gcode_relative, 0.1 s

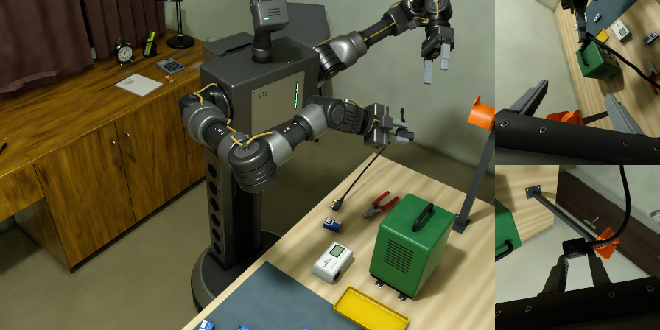R 511 131 420, 36 84 -41, -57 54 61, 32. L 458 314 523, 54 -58 -61, -55 31 -78, 92. Base. Camera 1116 -876 1187, -62 47 -63, 61 79 0

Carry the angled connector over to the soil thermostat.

T1 G91 G1 X1.6 Y-1.5 Z23.7 A-0.2 B0.3 C0.6 S0.3
